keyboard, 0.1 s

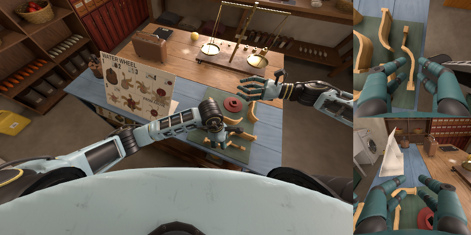R 290 404 363, -80 37 46, 50 0 87, 23, tips 19 -19 131, 19 20 131, -19 20 131, -19 -20 131. L 200 520 156, 43 89 -13, -29 0 -96, 23, tips 19 20 131, 19 -19 131, -19 -19 131, -19 19 131. Base. Camera 633, 0 89 46, 100 0 0

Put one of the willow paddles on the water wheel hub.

R> x1
